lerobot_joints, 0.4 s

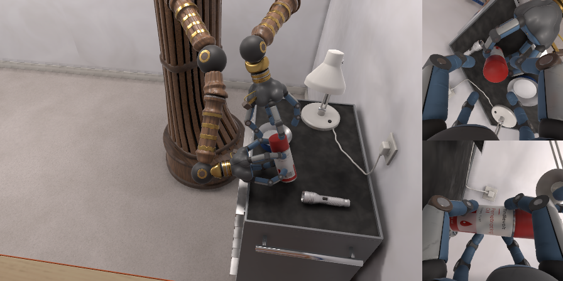R joints 5 77 135 47 149 110 72, 884 -287 1070, 49 86 13, 29 -30 91, 81, tips 0 -52 178, 50 -6 177, -6 49 178, -48 5 177. L joints -18 97 -104 50 -104 77 -48, 837 -278 1187, 48 7 -88, -41 -86 -29, 101, tips 0 61 179, 60 0 179, 0 -60 179, -61 0 179. Torso joints 456. Camera 1356 -938 2005, -54 40 -74, 59 80 0
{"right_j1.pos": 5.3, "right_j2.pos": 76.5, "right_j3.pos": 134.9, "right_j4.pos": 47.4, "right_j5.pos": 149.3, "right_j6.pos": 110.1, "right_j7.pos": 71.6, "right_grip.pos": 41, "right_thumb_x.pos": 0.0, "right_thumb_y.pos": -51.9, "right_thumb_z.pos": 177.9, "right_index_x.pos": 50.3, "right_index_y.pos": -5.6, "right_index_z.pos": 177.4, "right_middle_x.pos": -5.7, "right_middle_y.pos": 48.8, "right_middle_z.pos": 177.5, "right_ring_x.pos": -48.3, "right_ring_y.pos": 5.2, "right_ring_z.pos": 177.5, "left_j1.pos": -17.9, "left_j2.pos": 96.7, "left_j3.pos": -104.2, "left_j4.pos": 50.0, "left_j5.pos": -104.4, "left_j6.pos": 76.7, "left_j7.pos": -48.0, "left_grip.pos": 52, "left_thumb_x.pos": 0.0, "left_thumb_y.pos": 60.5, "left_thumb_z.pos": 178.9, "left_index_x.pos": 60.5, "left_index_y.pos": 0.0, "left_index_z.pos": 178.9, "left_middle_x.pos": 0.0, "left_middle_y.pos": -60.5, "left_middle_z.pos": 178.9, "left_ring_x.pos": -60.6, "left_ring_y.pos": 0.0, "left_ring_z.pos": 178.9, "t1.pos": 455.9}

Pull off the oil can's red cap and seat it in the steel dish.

{"right_j1.pos": 5.3, "right_j2.pos": 76.5, "right_j3.pos": 134.9, "right_j4.pos": 47.4, "right_j5.pos": 149.3, "right_j6.pos": 110.1, "right_j7.pos": 71.6, "right_grip.pos": 34, "right_thumb_x.pos": 0.0, "right_thumb_y.pos": -34.7, "right_thumb_z.pos": 172.6, "right_index_x.pos": 25.2, "right_index_y.pos": 15.2, "right_index_z.pos": 167.4, "right_middle_x.pos": 15.2, "right_middle_y.pos": 25.7, "right_middle_z.pos": 167.6, "right_ring_x.pos": -26.3, "right_ring_y.pos": -15.8, "right_ring_z.pos": 168.5, "left_j1.pos": -19.8, "left_j2.pos": 93.7, "left_j3.pos": -105.0, "left_j4.pos": 44.7, "left_j5.pos": -105.2, "left_j6.pos": 73.9, "left_j7.pos": -50.1, "left_grip.pos": 52, "left_thumb_x.pos": 0.0, "left_thumb_y.pos": 60.8, "left_thumb_z.pos": 179.0, "left_index_x.pos": 61.2, "left_index_y.pos": 0.0, "left_index_z.pos": 179.0, "left_middle_x.pos": 0.0, "left_middle_y.pos": -61.2, "left_middle_z.pos": 179.0, "left_ring_x.pos": -60.9, "left_ring_y.pos": 0.0, "left_ring_z.pos": 179.0, "t1.pos": 456.0}
